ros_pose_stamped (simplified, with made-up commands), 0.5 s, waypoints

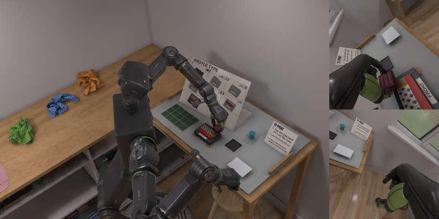R 338 -405 312, 0 0 -100, 97 25 0, 26, tips 15 18 124, 15 75 126, 7 43 74, -10 40 66, -21 39 59. L 446 116 96, -1 0 -100, -51 86 1, 25, tips 14 -19 124, 17 -73 125, 7 -45 62, -11 -43 56, -22 -41 51. Base. Camera 107 -1128 1438, 4 74 -67, 98 -15 -11
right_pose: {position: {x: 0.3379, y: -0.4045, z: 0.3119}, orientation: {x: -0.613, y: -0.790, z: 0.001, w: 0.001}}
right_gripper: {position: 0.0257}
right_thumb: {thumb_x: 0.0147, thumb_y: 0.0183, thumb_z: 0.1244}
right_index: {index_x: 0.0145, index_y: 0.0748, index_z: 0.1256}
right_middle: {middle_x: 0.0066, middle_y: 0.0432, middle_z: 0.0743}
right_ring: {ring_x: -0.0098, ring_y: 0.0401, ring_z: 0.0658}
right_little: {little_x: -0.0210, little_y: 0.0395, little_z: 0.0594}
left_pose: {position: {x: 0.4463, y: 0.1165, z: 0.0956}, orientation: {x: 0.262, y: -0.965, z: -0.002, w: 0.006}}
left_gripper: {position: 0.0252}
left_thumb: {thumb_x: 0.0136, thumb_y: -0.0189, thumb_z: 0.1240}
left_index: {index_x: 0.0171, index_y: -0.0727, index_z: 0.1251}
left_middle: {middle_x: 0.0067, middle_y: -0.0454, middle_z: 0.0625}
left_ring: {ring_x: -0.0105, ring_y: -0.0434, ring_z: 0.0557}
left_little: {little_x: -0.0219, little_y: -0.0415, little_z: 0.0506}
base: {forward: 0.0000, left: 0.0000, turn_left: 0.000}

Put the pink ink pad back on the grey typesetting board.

right_pose: {position: {x: 0.3383, y: -0.4048, z: 0.3117}, orientation: {x: -0.613, y: -0.790, z: 0.001, w: 0.001}}
right_gripper: {position: 0.0258}
right_thumb: {thumb_x: 0.0147, thumb_y: 0.0184, thumb_z: 0.1244}
right_index: {index_x: 0.0144, index_y: 0.0745, index_z: 0.1256}
right_middle: {middle_x: 0.0066, middle_y: 0.0431, middle_z: 0.0737}
right_ring: {ring_x: -0.0098, ring_y: 0.0403, ring_z: 0.0654}
right_little: {little_x: -0.0215, little_y: 0.0395, little_z: 0.0588}
left_pose: {position: {x: 0.4874, y: 0.0722, z: 0.0736}, orientation: {x: 0.263, y: -0.965, z: -0.002, w: 0.005}}
left_gripper: {position: 0.0099}
left_thumb: {thumb_x: 0.0196, thumb_y: -0.0609, thumb_z: 0.1083}
left_index: {index_x: 0.0210, index_y: -0.0321, index_z: 0.1074}
left_middle: {middle_x: 0.0067, middle_y: -0.0447, middle_z: 0.0632}
left_ring: {ring_x: -0.0103, ring_y: -0.0428, ring_z: 0.0557}
left_little: {little_x: -0.0214, little_y: -0.0411, little_z: 0.0511}
base: {forward: -0.0001, left: -0.0002, turn_left: 0.000}
